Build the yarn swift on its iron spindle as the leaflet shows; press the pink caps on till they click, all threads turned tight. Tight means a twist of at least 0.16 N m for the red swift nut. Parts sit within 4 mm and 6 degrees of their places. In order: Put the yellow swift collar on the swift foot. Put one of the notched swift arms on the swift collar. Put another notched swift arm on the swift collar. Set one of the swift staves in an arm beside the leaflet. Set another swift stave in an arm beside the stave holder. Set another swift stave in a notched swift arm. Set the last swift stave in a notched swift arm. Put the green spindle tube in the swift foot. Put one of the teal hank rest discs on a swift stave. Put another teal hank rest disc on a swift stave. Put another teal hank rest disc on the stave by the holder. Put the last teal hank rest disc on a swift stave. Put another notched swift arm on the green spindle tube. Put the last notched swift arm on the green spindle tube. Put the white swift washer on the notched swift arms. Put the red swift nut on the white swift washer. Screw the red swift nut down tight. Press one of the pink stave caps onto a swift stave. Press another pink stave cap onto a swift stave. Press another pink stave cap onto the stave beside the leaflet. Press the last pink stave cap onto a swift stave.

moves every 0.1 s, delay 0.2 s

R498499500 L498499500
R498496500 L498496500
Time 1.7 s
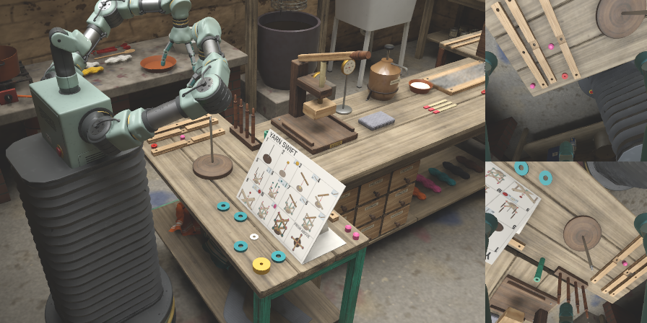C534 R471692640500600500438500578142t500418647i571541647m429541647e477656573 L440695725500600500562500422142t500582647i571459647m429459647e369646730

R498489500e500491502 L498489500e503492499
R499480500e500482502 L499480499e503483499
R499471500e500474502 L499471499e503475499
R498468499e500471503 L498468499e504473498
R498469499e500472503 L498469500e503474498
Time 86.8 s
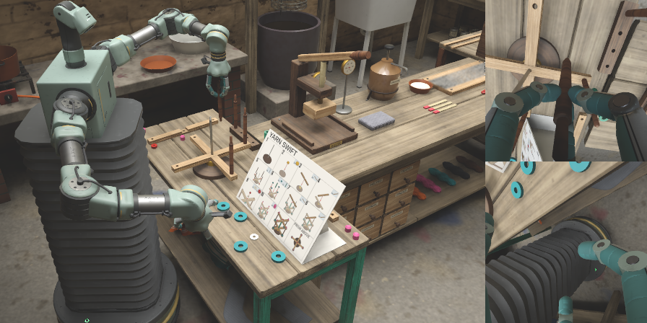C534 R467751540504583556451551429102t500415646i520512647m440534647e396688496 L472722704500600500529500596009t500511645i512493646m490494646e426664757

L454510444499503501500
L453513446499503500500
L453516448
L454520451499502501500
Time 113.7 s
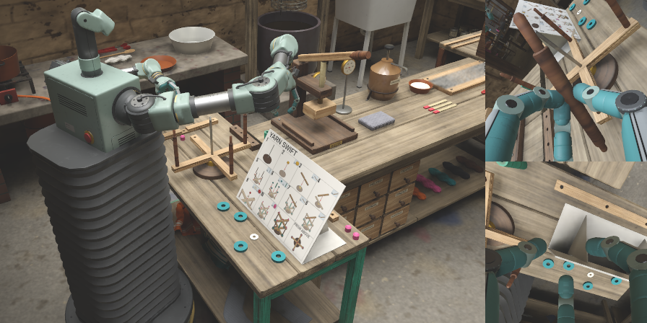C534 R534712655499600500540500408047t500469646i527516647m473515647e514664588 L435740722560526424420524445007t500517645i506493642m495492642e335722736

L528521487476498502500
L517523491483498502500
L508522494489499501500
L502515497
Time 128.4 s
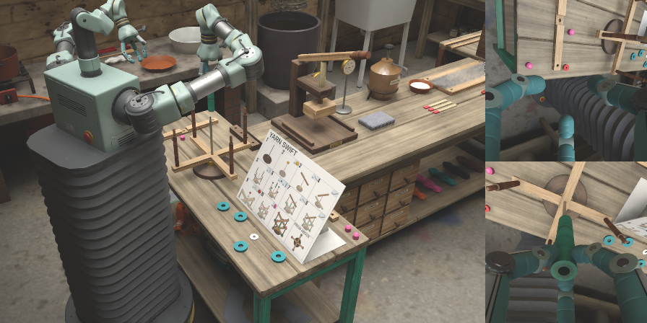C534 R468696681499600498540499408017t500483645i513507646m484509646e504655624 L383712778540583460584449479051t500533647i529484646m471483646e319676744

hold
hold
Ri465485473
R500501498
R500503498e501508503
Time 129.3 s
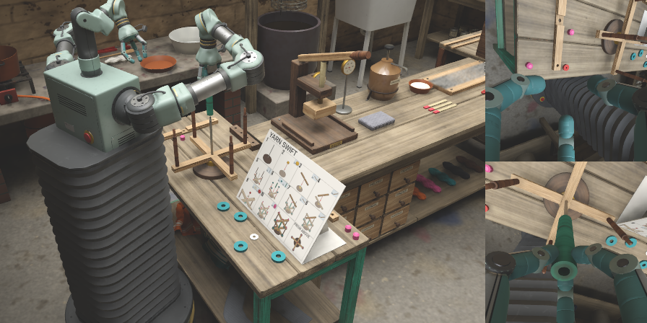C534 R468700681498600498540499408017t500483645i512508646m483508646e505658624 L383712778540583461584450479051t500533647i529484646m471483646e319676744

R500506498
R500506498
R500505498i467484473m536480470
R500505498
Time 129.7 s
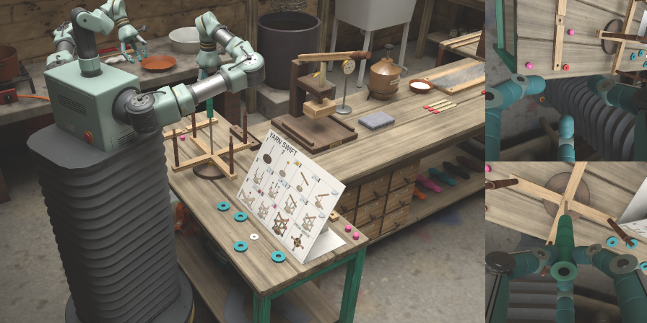C534 R468702681498600498540499408017t500483645i512508646m483508646e505660624 L383712778540583461584450479051t500533647i529484646m471483646e319676744

R500505498
R500506498
R500506498
R500505498
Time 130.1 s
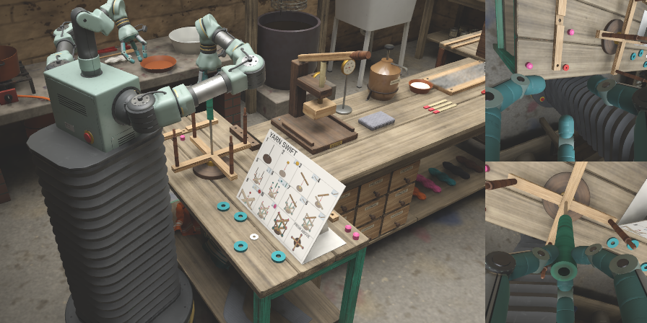C534 R468704681498600498540499408017t500483645i512508646m483508646e506661624 L383712778540583461584450479051t500533647i529484646m471483646e319676744

R500503498500500501500
hold
Rt499525485m537481470
hold
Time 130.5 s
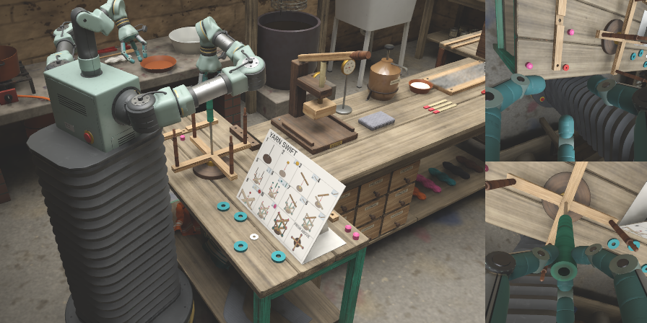C534 R468706681498600498540499408017t500483645i512508646m483508646e506663624 L383712778540583461584450479051t500533647i529484646m471483646e319676744

hold
R501500499
R501501499
R501503499
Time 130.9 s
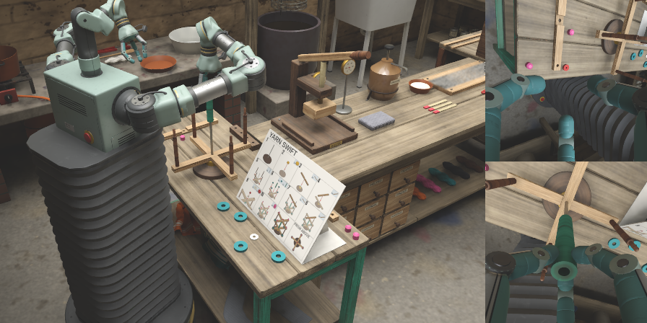C534 R468706681497600498540499408017t500483645i512508646m483509646e506663624 L383712778540583461584450479051t500533647i529484646m471483646e319676744

R501505499
R501510499
R500516498
R500525498
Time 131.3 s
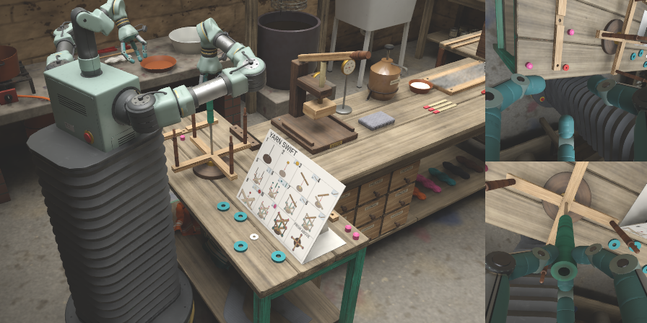C534 R468708681497600498540499408017t500483645i512508646m483509646e506664624 L383712778540583461584450479051t500533647i529484646m471483646e319676744

R500533498500500500500
R500541498
R500547498
R501550498t499525485i467484474m537481469
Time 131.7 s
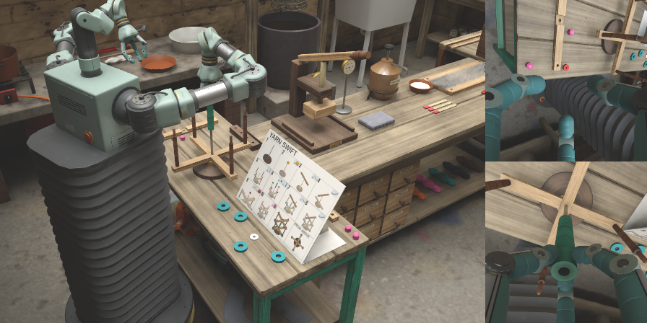C534 R468719681497600498540499408017t500483645i512508646m483509646e507672624 L383712778540583461584450479051t500533647i529484646m471483646e319676744

R500549498
R500544499
R500537499
R500528499e498523500
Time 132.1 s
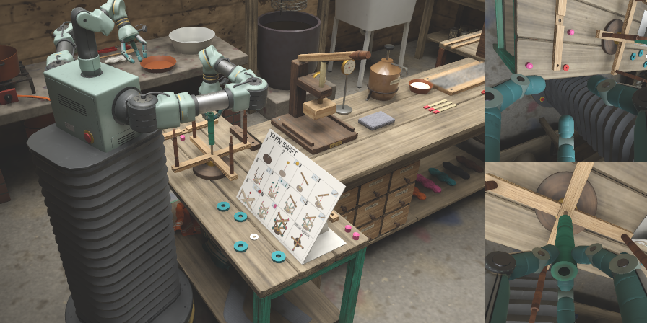C534 R468737681497600497540499408017t500483645i512508646m484509646e508683623 L383712778540583461584450479051t500533647i529484646m471483646e319676744

R500520498
R500511498
hold
Rt499524485
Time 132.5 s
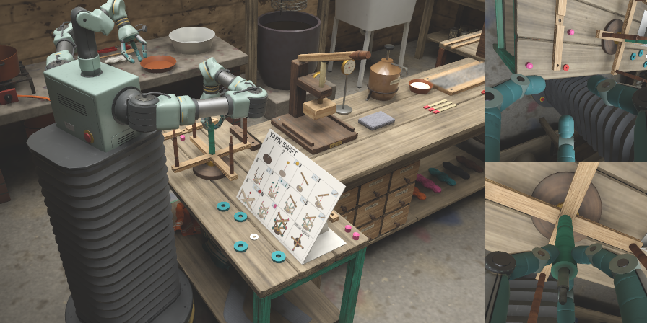C534 R468745681497600497540499408017t500483645i512508646m484509646e507689623 L383712778540583461584450479051t500533647i529484646m471483646e319676744

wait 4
Rt499524486i468484475
R501499499t499524486
Rt499524486m537481468
Rt499524486
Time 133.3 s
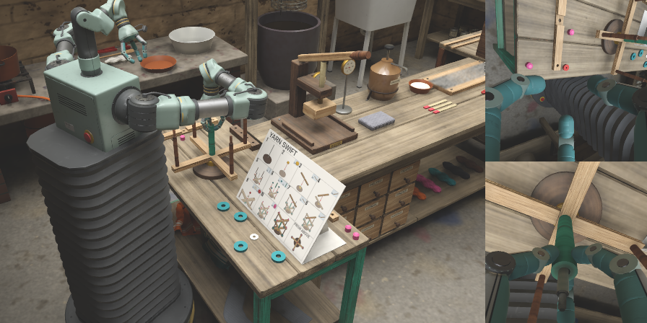C534 R468746681497600498540499408017t500483645i512508646m484509646e507689623 L383712778540583461584450479051t500533647i529484646m471483646e319676744

Rt499524486
Rt499524486
Rt499518490i474488483m530485478
Rt500507497i490495495m512494494
Rt500499500i501500500m499500500
Rt500498500i502501500m499501500
Rt500497500i502501500m498501500
Rt500497500i503502500m498502500
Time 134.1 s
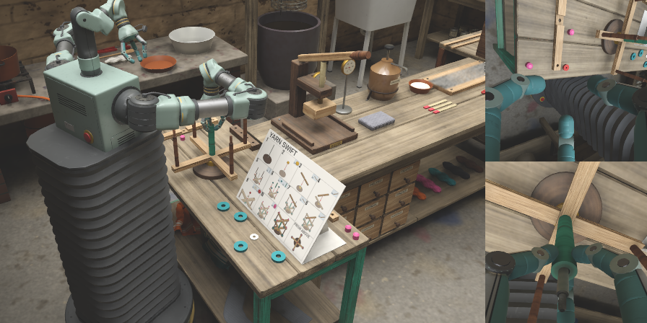C534 R468746681497600498540499408021t500481645i513508646m481510647e507689623 L383712778540583461584450479051t500533647i529484646m471483646e319676744

Rt500489500i512507500m492505499
Rt500491501
Rm495503500
Rt500498501
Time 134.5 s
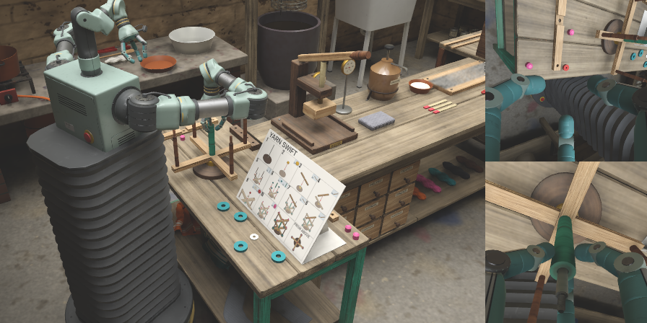C534 R469746681497600498540499408036t500473646i520512646m477513646e507689623 L383712778540583461584450479051t500533647i529484646m471483646e319676744

hold
Rt500499500
Ri501500500
R500498499
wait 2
R500488498
R500475498500501500500
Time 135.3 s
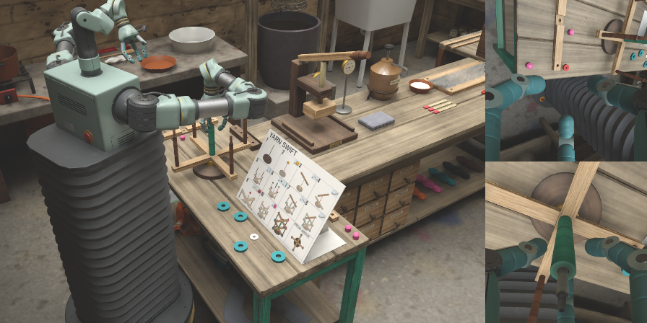C534 R469745681497600498540499408046t500469646i527515646m473515647e507689623 L383712778540583461584450479051t500533647i529484646m471483646e319676744

R500460498500505499500
R500450497501511497500
R501439494502519494500
R502432491503527492500
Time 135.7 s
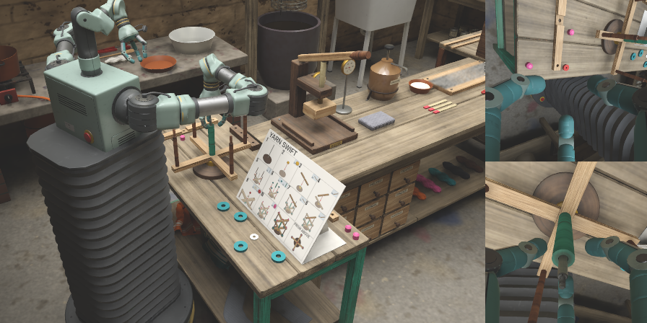C534 R469737681498600498536499407046t500469646i527515646m473515647e508682624 L383712778540583460584450479051t500533647i529484646m471483646e319676744

R505432486504533491500
R508438481505536491500
R513448475507537491500e500468486
R517458471508537490500
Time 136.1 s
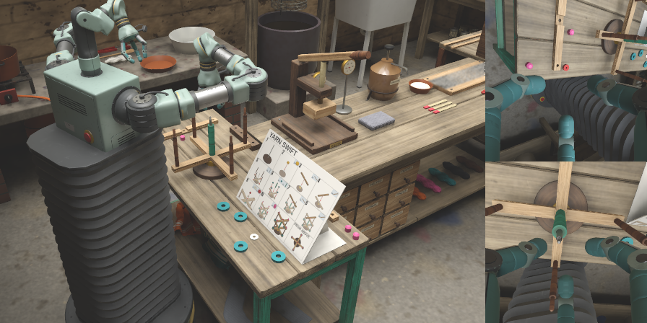C534 R470714679507600501504501400046t500469646i527515646m473515647e508666622 L383712778540583460584449479051t500533647i529484646m471483646e319676744

R522471467509537491500e506479470
R525482465510537491500e508483464
R528493465511537492500e508488460
R529500466512536492500e508494460
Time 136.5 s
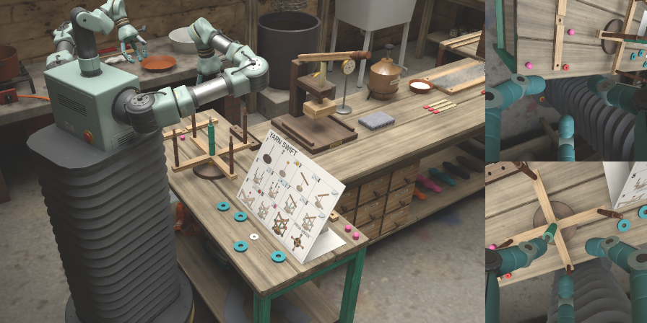C534 R477700669520598505461513409046t500469646i527515646m473515647e509658612 L383712778540583460584449479051t500533647i529484646m471483646e319676744

R530506469514536492500e508499460
R531509471515536493500e507505462
R531513472516535493500e506506461
R532515473517535493500e506511461
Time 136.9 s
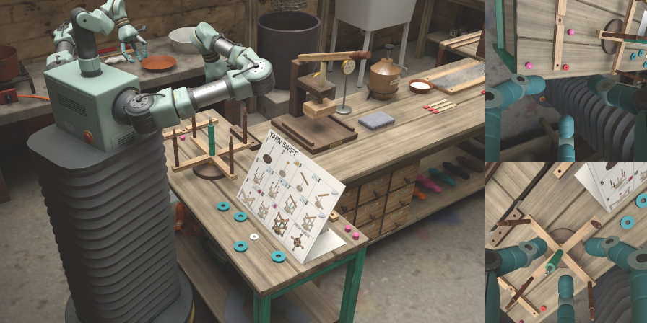C534 R487700658533594508428530438046t500469646i527515646m473515647e512657597 L383712778540583461584450479051t500533647i529484646m471483646e319676744

R534516475519534494500e504512459
R536516477519533494500e503515462
R536516479518529495500
R535515481516525496500
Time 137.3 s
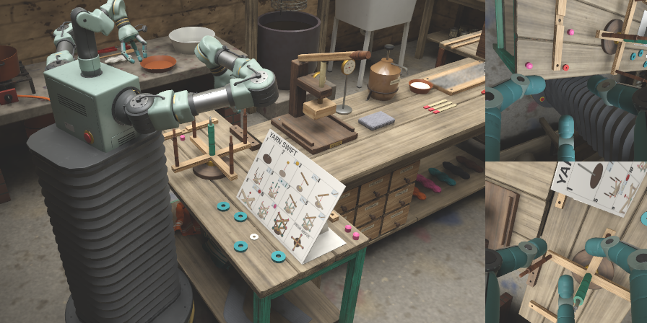C534 R499706649544589512413546480046t500469646i527515646m473515647e514661583 L383712778540583460584449479051t500533647i529484646m471483646e319676744

R531512485513519497500 L500499498
R525509489510514497500
R515505494506508498500
hold
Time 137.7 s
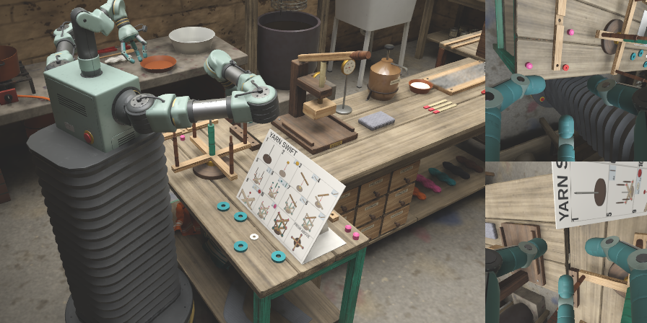C534 R512711643552584514415550515046t500469646i527515646m473515647e514667572 L383712778540583461584450479051t500533647i529484646m471483646e319676744

hold
hold
hold
hold
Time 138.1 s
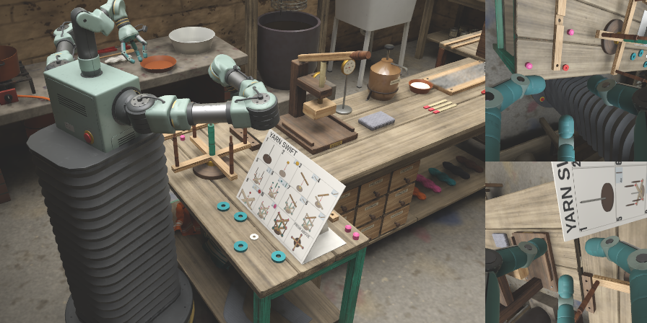C534 R514712642554583514416550521046t500469646i527515646m473515647e513668571 L383712778540583461584450479051t500533647i529484646m471483646e319676744

hold
hold
R499499499
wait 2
B499497498
B496489490
B491477480
B486464470
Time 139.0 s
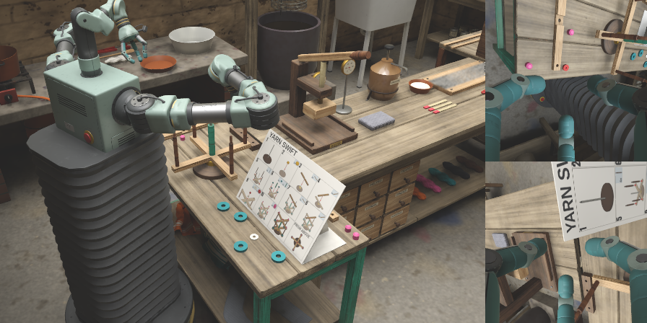C534 R514712641554583514416551521046t500469646i527515646m473515647e514668568 L384712777540583460583449478051t500533647i529484646m471483646e322676743

B482454462
B479447455
B477443451
B477442450
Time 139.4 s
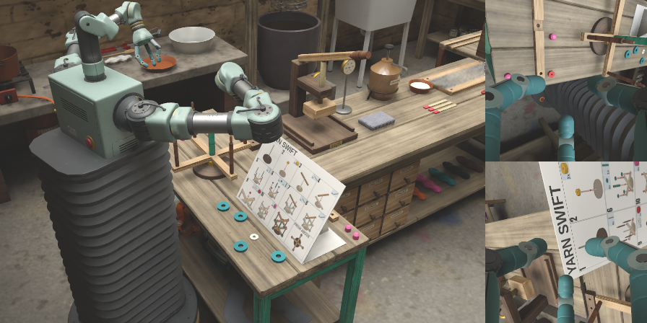C534 R526712612555583508419550529046t500469646i527515646m473515647e517669534 L409712760536583457581449470051t500533647i529484646m471483646e345676731

B477444451
B479448455
B482454460
B485463468
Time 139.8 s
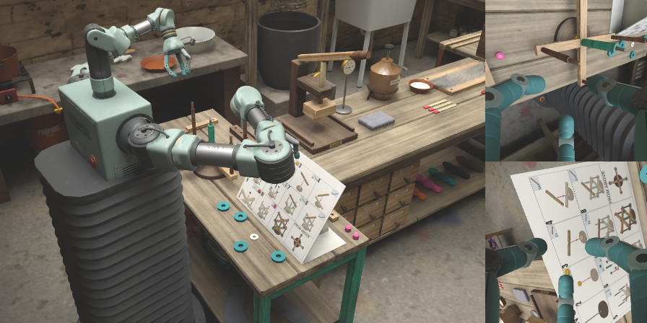C534 R536712565555583501424550541046t500469646i527515646m473515647e517668492 L443712729529583452576450458051t500533647i529484646m471483646e375676710

B489473477
B495486488
hold
hold
